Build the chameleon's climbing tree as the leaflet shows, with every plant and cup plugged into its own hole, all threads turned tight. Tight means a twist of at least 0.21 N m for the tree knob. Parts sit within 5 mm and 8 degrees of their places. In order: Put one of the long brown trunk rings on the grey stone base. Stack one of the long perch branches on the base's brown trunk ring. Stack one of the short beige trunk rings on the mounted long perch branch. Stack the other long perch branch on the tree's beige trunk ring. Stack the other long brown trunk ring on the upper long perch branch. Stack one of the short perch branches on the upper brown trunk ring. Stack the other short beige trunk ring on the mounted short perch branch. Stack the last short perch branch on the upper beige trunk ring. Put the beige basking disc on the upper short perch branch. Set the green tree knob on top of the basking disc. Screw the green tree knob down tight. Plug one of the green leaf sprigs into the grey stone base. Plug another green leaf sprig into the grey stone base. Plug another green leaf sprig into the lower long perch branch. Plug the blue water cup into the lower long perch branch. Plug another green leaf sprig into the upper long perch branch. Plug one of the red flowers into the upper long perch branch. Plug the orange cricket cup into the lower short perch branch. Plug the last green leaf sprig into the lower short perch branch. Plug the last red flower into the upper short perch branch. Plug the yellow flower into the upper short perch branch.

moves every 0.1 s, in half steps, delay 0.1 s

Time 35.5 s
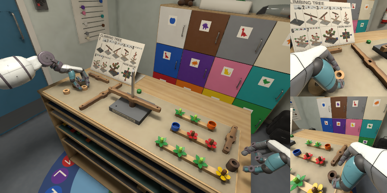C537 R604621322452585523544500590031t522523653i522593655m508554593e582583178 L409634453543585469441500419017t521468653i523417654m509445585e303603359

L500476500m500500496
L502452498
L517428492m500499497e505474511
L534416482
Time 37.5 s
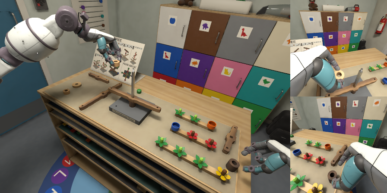C537 R604621322452585523544500590031t522523653i522593655m508554593e582584178 L470571420545585471447500415017t521468653i523417654m509444579e336586379

L556454470
L539468478500498500500
L517486490
hold
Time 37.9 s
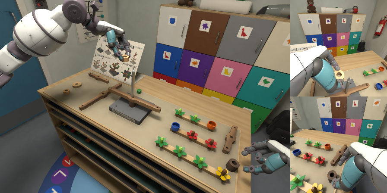C537 R604621322452585523544500590031t522523653i522593655m508554593e582584178 L481563414545585472448500415017t522468653i523417654m509444579e348580383

hold
hold
L519502488
L539506478e522494504
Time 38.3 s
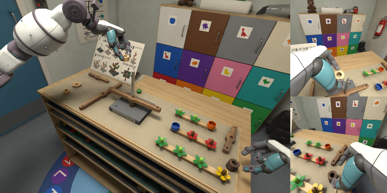C537 R604621322452585523544500590031t522523653i522593655m508554593e582584178 L481563414545585472448500415017t521468653i523417654m509444579e348580383

L549516471
L545524475
L528536485
L508540497
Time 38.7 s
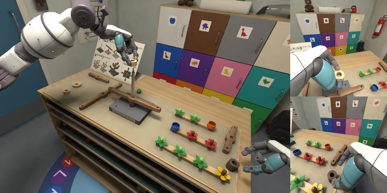C537 R604621322452585523544500590031t522523653i522593655m508554593e582583178 L491566409545585472448500415017t522468653i523417654m509444579e354580384

L498538500
L498534500
L500532500
L500534500
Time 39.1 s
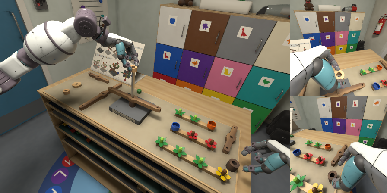C537 R604621322452585523544500590031t522523653i522593655m508554593e582583178 L491574409545585472448500415017t522468653i523417654m509444579e353585384

L500544500
L500556500e486520497
L500576500e483528494
L500588500e481538492
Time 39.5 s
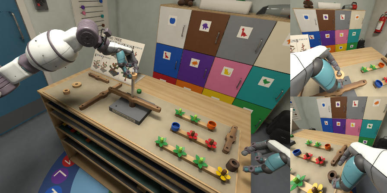C537 R604621322452585523544500590031t522523653i522593655m508554593e582584178 L491584409545585472448500415017t522468653i523417654m509444579e350589383

L500596500e479548488
L498596500e481546488
L500582500e483536490
L500568500t501494499i501506499
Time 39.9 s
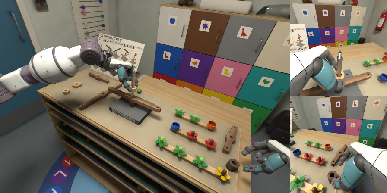C537 R604621322452585523544500590031t522523653i522593655m508554593e582583178 L491604409545585472448500415017t522468653i523417654m509444579e346598381

L500548500t500498500i500502500
L498532500t500501500i500499500
L500516500
Lt500501500i500499500
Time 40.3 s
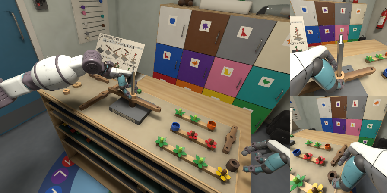C537 R604621322452585523544500590031t522523653i522593655m508554593e582584178 L491613409545585472448500415019t522469653i523416655m509444579e344603379

L500500500t500501500i500499500
Lt500503500i500497500
Lt500507500i499493500m500501504
Li499493500m500501508
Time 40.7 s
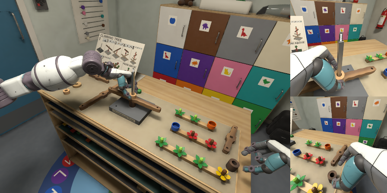C537 R604621322452585523544500590031t522523653i522593655m508554593e582584178 L491613409545585472448500415022t521471653i523414655m509444579e344603379

Lm500502509
Lm500500508
L498492502i500499500m500500506
L487474509
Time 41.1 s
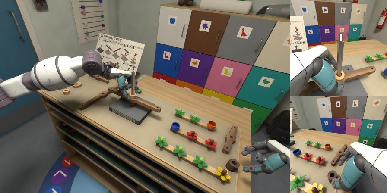C537 R604621322452585523544500590031t522523653i522593655m508554593e582584178 L491613409545585472448500415030t521477653i522407655m509446589e344603379

L474458515500498500500t500502500i500498500
L461450522500496500500t500506500i500495500m500500501
L447458526500488500500t500507500i500493500
L428476532500478500500e441480484
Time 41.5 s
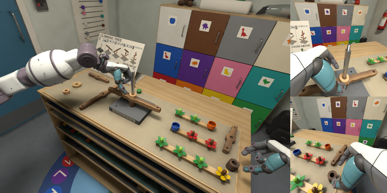C537 R604621322452585523544500590031t522523653i522593655m508554593e582584178 L485605412546585473450500414035t521480653i522404655m509446592e341600379

L416498535500468500500e428486476
L412512537500464500500e430488474
L414522535500464502500
L414532533500464502500
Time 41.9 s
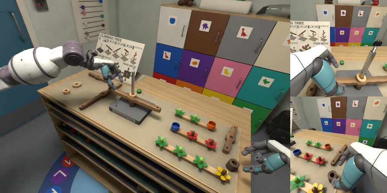C537 R603621322452585523544500590031t522523653i522593655m508554593e582584178 L468604420551585485471500404040t521484653i522400655m509446592e328597375

L416540533500464500500
L416550533500464500500
L418556533500464502500e447502468
L422556532500466502500e451502469
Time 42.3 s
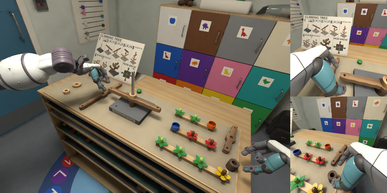C537 R604621322452585523544500590031t522523653i522593655m508554593e582584178 L450613428553584498497500400040t521484653i522400655m509446592e315598368

L433550527500472500500e463502474
L451542521500478502500e472506481
L470526513500486502500e487502491
L487510507
